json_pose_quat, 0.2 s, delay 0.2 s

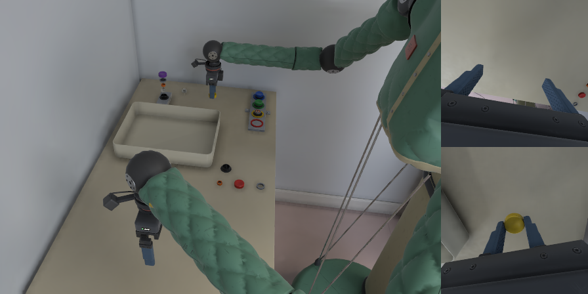R 707 -577 865, -2 0 -100, 0 -100 0, 35. L 716 368 1075, 0 0 -100, 0 -100 0, 110. Base. Camera 542 867 1803, 6 -75 -65, -99 -12 4
{"right": {"position": [0.707, -0.577, 0.865], "rotation": [0.001, 1.000, 0.001, -0.011], "gripper": 0.035}, "left": {"position": [0.716, 0.368, 1.075], "rotation": [0.000, 1.000, 0.000, -0.001], "gripper": 0.110}, "base": [0.000, 0.000, 0.000]}

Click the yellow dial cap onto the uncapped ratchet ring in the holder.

{"right": {"position": [0.610, -0.552, 0.875], "rotation": [-0.001, 0.999, 0.002, -0.040], "gripper": 0.021}, "left": {"position": [0.715, 0.368, 1.076]}, "base": [0.000, 0.000, 0.001]}
